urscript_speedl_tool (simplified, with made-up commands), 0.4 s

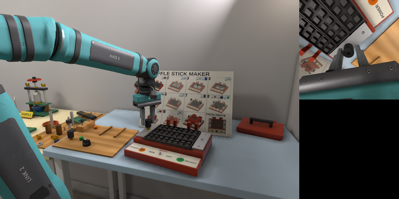R -15 280 746, 0 100 0, -86 0 -52, 33. Camera 368, -1 24 97, 100 2 0

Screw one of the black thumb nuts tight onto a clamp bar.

speedl(in_tool([0.001, 0.002, 0.000, 0.00, 0.01, -2.10]), a=5)
rq_move(179)
